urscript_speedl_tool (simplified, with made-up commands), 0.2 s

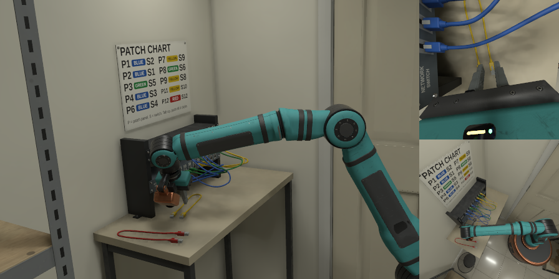R -132 534 1382, 14 89 43, 95 -1 -31, 23. Camera 599, -1 23 97, 100 6 0

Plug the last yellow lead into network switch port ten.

speedl(in_tool([0.012, 0.004, 0.007, 0.00, 0.00, 0.00]), a=5)
rq_move(202)
